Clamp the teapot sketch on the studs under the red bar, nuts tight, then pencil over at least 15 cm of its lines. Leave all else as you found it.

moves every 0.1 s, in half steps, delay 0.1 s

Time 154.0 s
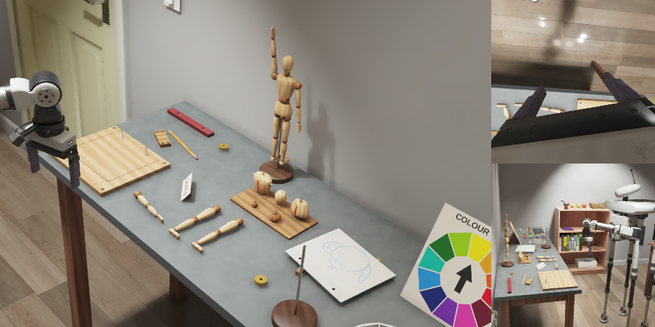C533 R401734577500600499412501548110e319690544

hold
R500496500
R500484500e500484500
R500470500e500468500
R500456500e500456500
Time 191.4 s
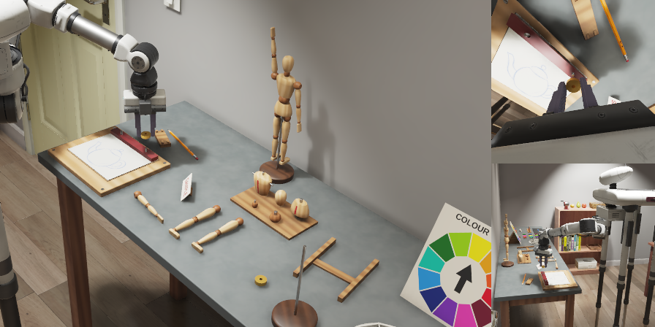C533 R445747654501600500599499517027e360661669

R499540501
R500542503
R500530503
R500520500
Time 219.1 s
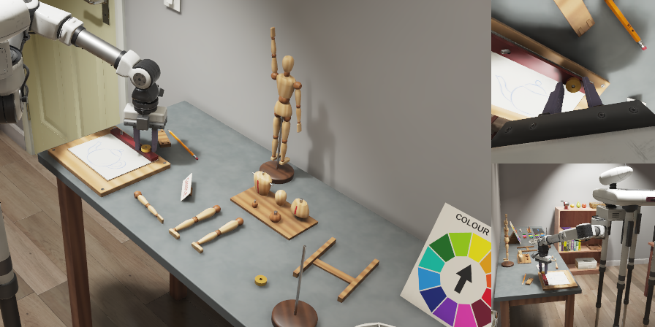C533 R444759654499600500599501511036e363668671

R500500500501390499500
R500500500500398500464
R500500500500430500500
R500500500500466500500
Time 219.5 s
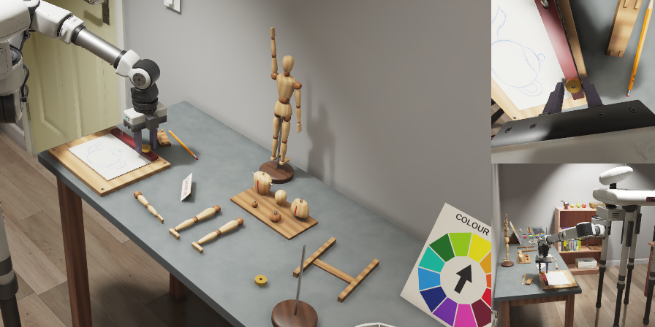C533 R444759654499600500570501572032e364666670

hold
hold
hold
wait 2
R500500500500544500500e494510503
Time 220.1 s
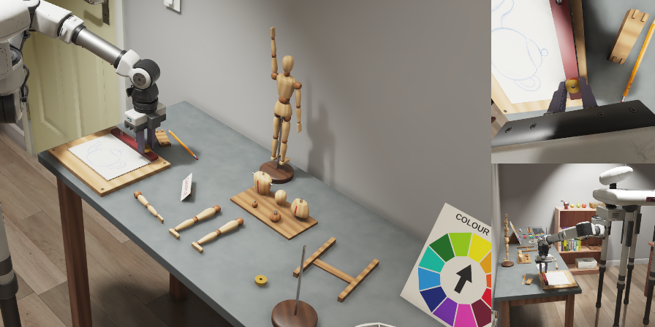C533 R444759654499600500567501574025e364666670

R500500500500590500500
R499500499499610501500
R499500499499612501500
R499500499499612501500
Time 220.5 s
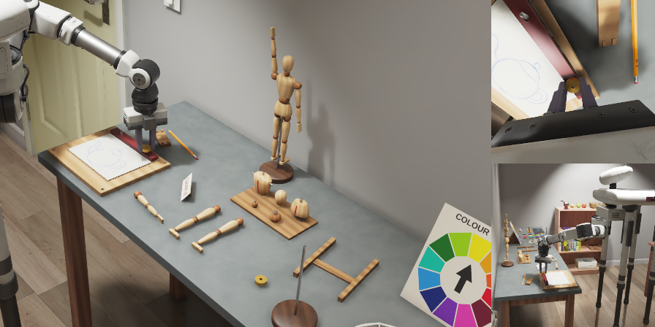C533 R444759654500600500597500523025e363668671

R499500499499612501500
R499500499499612501500
R499500499500612503500
R497500500500612503500e499512501
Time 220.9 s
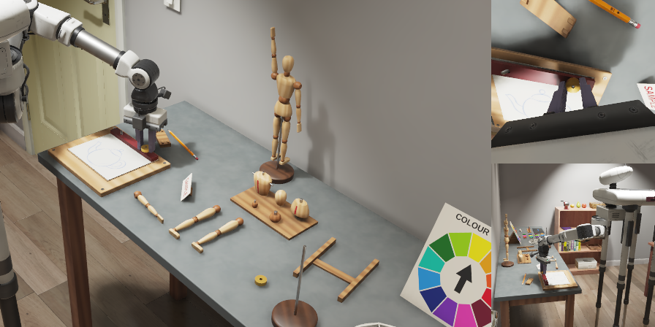C533 R445759654501600500578499437025e362669671

R497500500500612503500
R497500500500612503500
R497500500500612503500
R497500500501612504500
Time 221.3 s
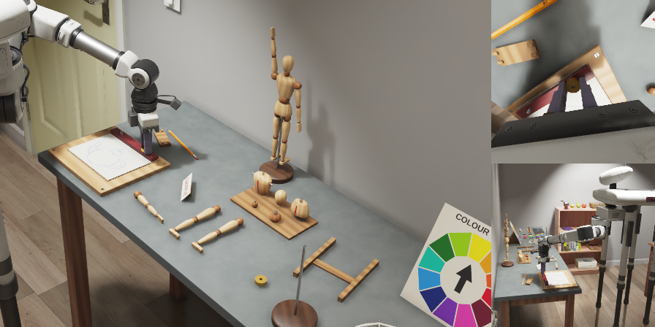C533 R445759654501600499518499402025e361671671

R497500500501612504500
R497500500501612504500
R497500500501612504500
R497500500503614503500
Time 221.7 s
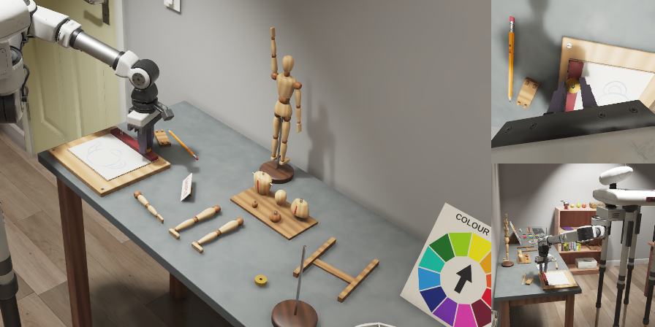C533 R445759654501600499442500419025e361671671

R497500500503614503500
R499500501503612503500e501508501
R499500501501610501500
R499500501501600501500
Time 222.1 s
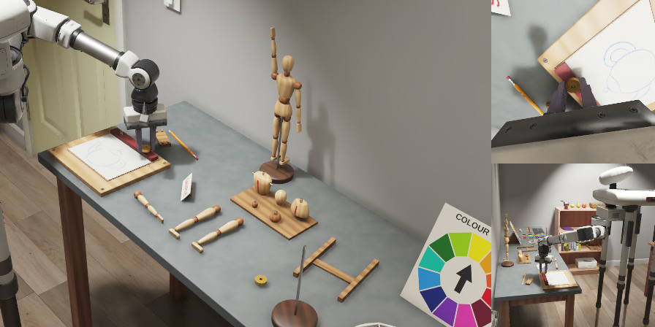C533 R445759654501600499401500486025e361673671

R499500501503588503500
R499500501501572501500
R499500501501558501500
R499500501501544501500
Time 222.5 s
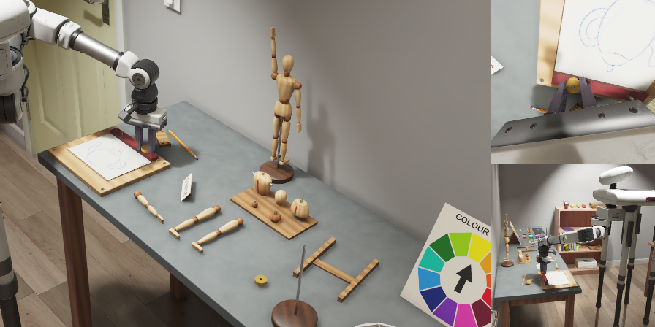C533 R444759654500600499409501541025e361673671

R499500501501532501500
R499500501501522501500
hold
hold
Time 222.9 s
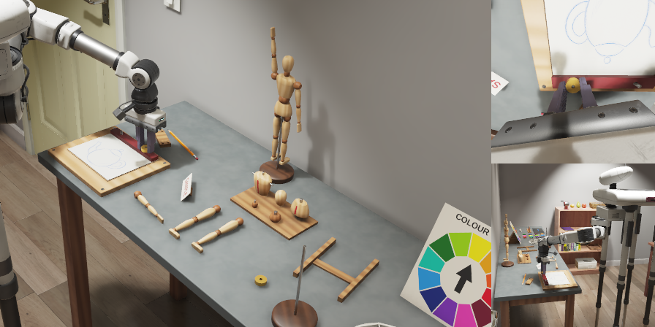C533 R444759654500600499417501555025e361673671

R499500501501506501513
hold
hold
hold
hold
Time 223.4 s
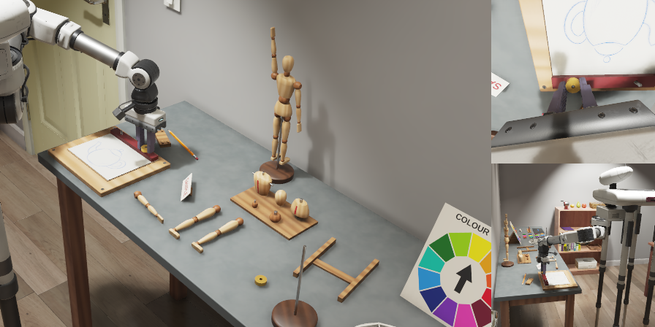C533 R444759654500600499417500556035e361673671

hold
hold
hold
R512476484500496500500
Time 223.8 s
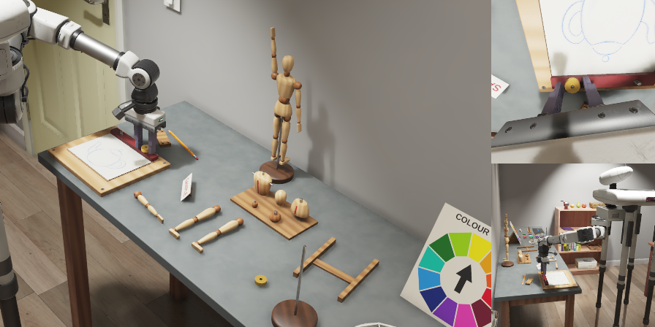C533 R444759654500600500418500558038e361673671

R527454465500488500500
R543458440500472500500
R554476422500458500500
R563490411500454500500
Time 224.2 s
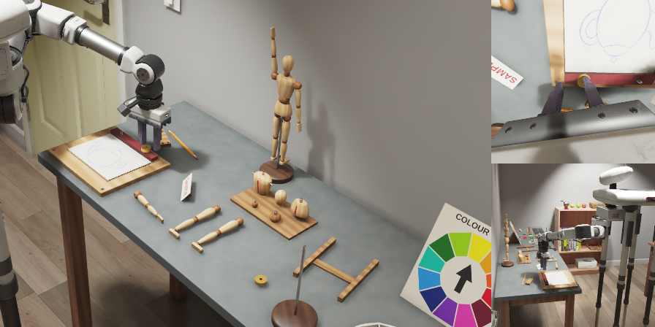C533 R451752646499600500411500546038e371669671

R565496410500454500500
R563500409499456499500
R562502410500458497503
R562504410500460497500
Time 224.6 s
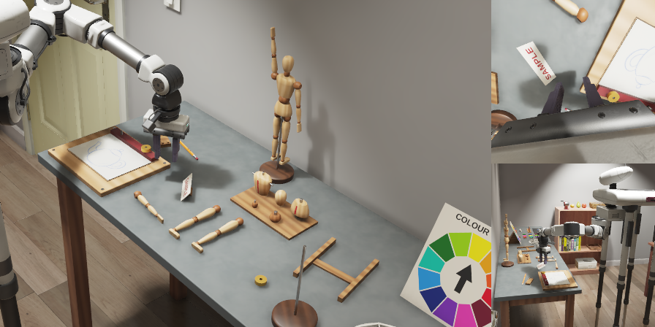C533 R464751627499600500401499515038e392669669

R562504410500462500500
R562502410500464500500
R562502410499464499500
R560502408499464499500
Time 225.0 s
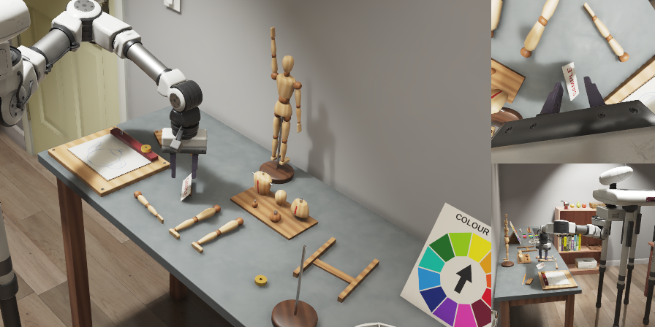C533 R477752608499600500401499488041e413670662

R560504408499464499500
R560504408501464499500
R559502410501464499503
R559500410499464499500
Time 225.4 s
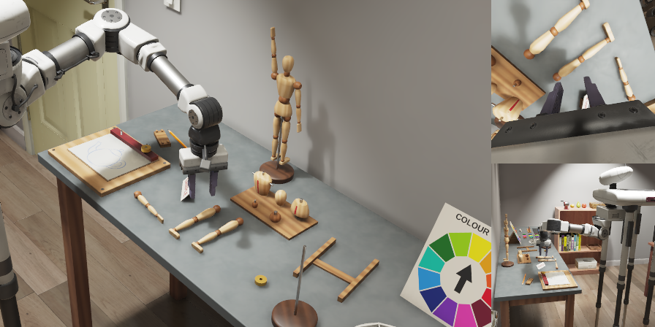C533 R492752587499600500409499459041e432672649

R559500410499464499500
R559500407499462499500
R559500407500460497504
R558498408500458497500
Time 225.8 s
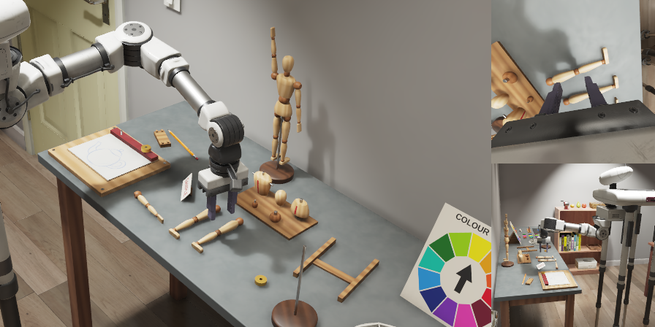C533 R503752571499600500421499439045e447674633

R556496410500456500500
R555496408500452500500
R555496408500448497500
R553492412500442497500
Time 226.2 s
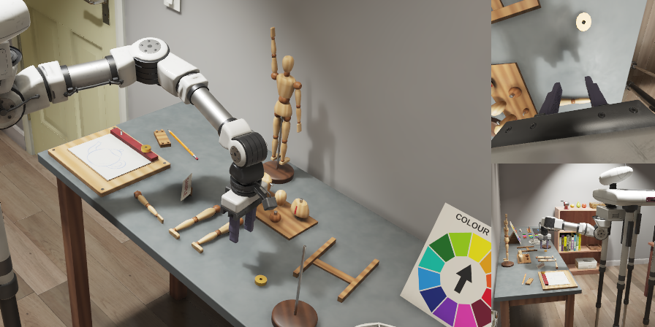C533 R515752551499600500446499416045e457676613

R548490419499442499500
R536492438499456499500
R525496459499476499500
R512498481501490499500
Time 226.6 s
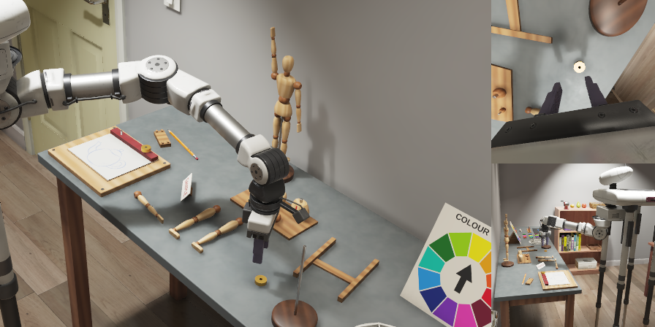C533 R525750536499600499480499402045e461678597

hold
hold
hold
hold
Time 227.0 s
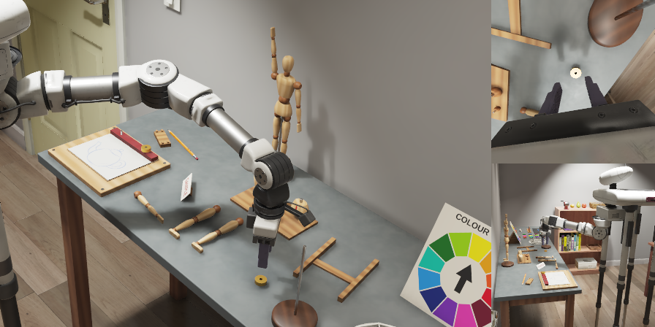C533 R525750535499600500481500402045e462678596

R499530496499500499497
R496560493499500499495
R496568493
R497554497
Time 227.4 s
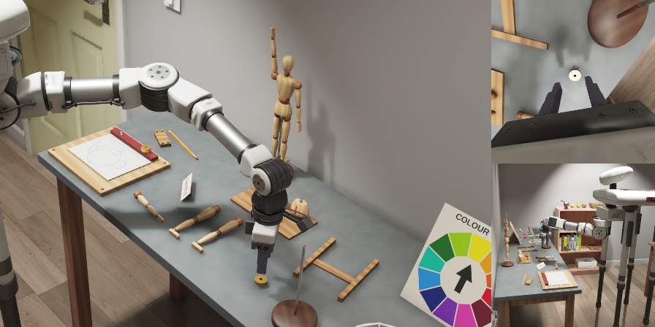C533 R525758534500600500481500402045e462683595

R499540499
R500530500
R500516500
hold
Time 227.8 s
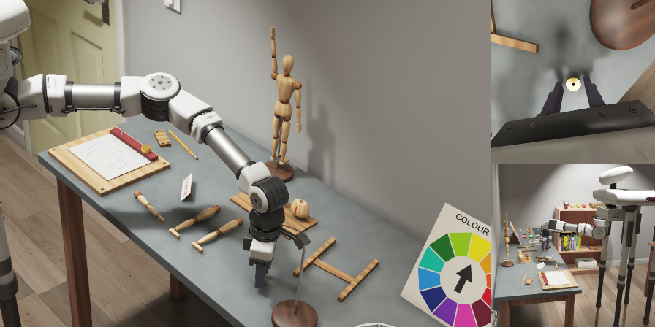C533 R525766534500600500481500402040e462686595

hold
hold
R500500500500500500460
hold
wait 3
